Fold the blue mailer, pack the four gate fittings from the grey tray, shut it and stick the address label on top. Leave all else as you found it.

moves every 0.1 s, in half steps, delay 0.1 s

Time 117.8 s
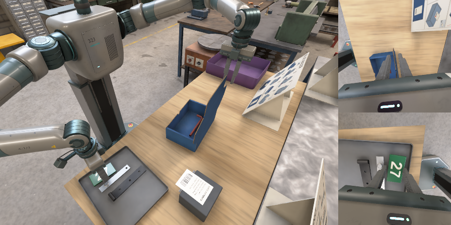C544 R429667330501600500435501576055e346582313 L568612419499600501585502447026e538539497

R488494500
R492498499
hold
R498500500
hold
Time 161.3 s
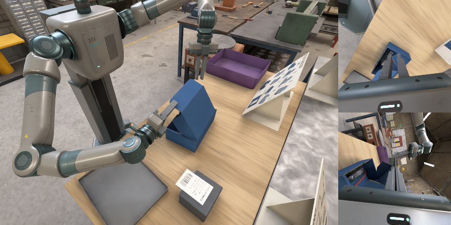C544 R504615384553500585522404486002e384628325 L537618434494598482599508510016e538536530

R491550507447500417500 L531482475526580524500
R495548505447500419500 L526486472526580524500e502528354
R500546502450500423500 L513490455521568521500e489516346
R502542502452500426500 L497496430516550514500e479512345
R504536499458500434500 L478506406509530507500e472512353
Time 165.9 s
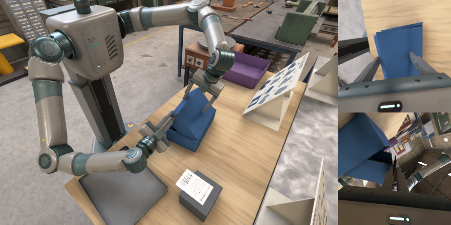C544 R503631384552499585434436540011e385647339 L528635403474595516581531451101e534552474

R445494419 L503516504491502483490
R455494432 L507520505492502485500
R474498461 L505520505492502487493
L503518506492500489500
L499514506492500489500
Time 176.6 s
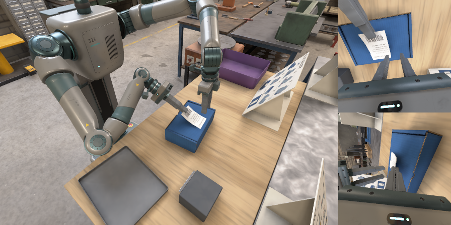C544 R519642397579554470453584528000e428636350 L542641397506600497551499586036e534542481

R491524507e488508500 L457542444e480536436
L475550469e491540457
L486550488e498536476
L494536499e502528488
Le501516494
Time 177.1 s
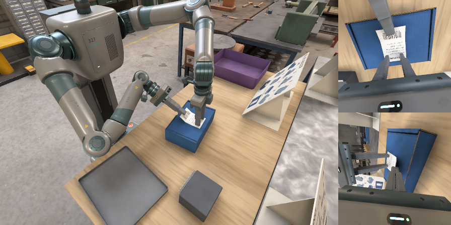C544 R518646398579554470453584528000e426638350 L535650388506600497551500586036e530547468

hold
R498500502500500500500
hold
hold
R498496502500500500512
R498494502
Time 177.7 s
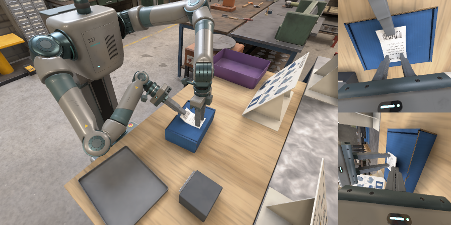C544 R518646398579554470453584528000e426638350 L535650388506600496551500586036e530548468

hold
R494490501500500502500
R471474498503492506500
R446454490504486512500
R435444459506480513500
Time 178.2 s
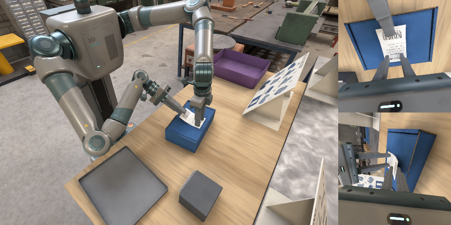C544 R517644398578555471452583528012e426638349 L535650388506600496551500586036e530548468

R436446427506480515500
R444454399506478515500
R449458388506478515500 L496506503
R452462382507476517500 L491494507
R456464381507474517528 L482484513
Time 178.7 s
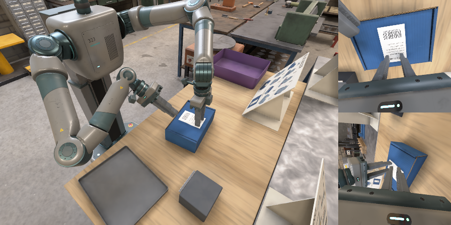C544 R505635384576564484440577523012e411626331 L535650388506600496551500586036e530548468

R458464381507472517500 L461482524
R458464381504472516500 L449484534
R458464381504472516500 L454502531
R463466386504472514500 L471518523e502504502
R474474419503480510500 L487522510e501512494
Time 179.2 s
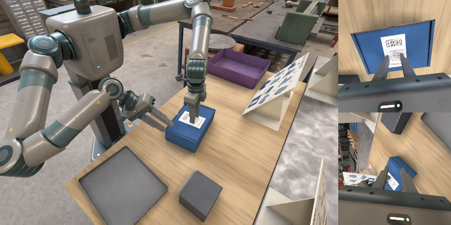C544 R496628359568573500428568513040e384608316 L528648392507600496551500586036e530544471

L495514505e499508494
L491494507e498496498
L482482513
R500498502500500500500 L463480526
L451484534
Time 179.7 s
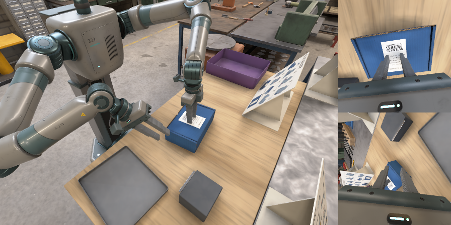C544 R493625349565576507424565507040e375602313 L526650393506600497551500586036e530544471

L454504531
L471518521
L487520510
L495516505
hold
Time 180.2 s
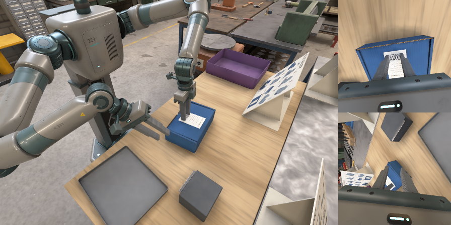C544 R493625349565576508424565508040e375602313 L519650397506600496551500586036e530541473

hold
hold
hold
hold
R503500504
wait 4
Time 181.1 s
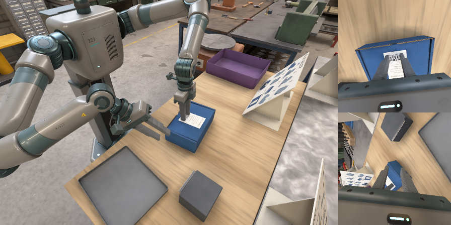C544 R494625349565576507424565508040e376602313 L519651397506600496551500586036e530541473

R498498502500500500540 L499500504
R498498502500500500540 L499494504
R498498502500500500540 L498484502
R499496504500500500540 L501470506e497484505
R499496504500500500540 L507440517e497466523
L516414536e501450548
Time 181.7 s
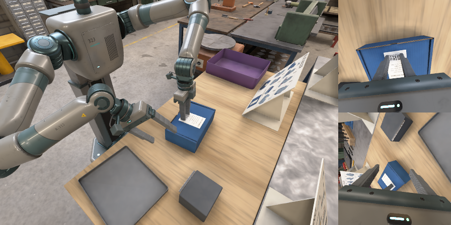C544 R494626349565576508424565508117e375602313 L518649397506600496551500586036e530540473

L533412568e512450581
L547426596500502502540e522458608
L558444619500500502540
L562452626500500502540
L562454628500500500540
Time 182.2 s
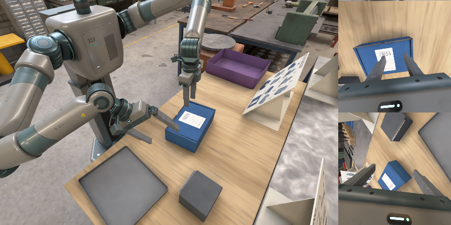C544 R494625349565576508424565508128e375602313 L525634411506600496551500586075e532530490

L562454628502500500540e512488634
L560454628502500500515e511504638
L557456623e510520634
L542468589
L524482551
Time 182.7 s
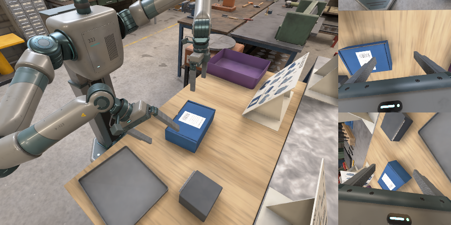C544 R494625349565576508424565508128e375602313 L538625436506600496552500586128e535529520

hold
hold
hold
hold
hold
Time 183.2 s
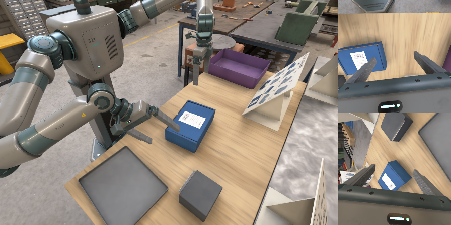C544 R494626349565576508424564508128e375602313 L541623442506600496551500586128e536531527

hold
R498496502 L501500504
R498496502 L501500504
hold
hold
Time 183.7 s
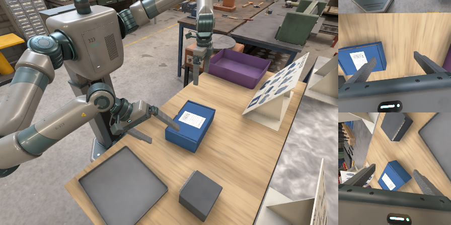C544 R494625349565576508424564508128e375602313 L541623443506600497551500586128e536531527

hold
hold
hold
hold
hold
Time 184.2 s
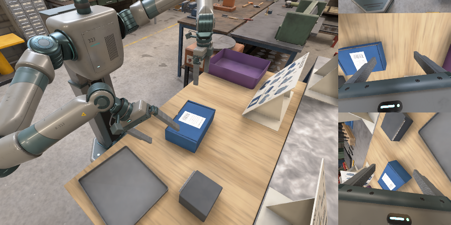C544 R494625349565576508424564508128e376602313 L541623443506600497551500586128e536531527

hold
hold
hold
hold
hold
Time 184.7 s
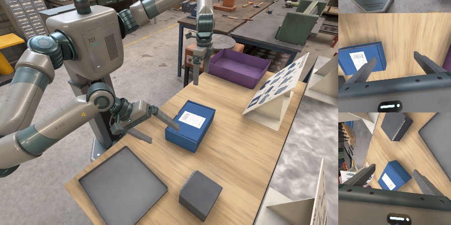C544 R494625349565576508424564508128e376602313 L541623443506600497551500586128e536531527

done
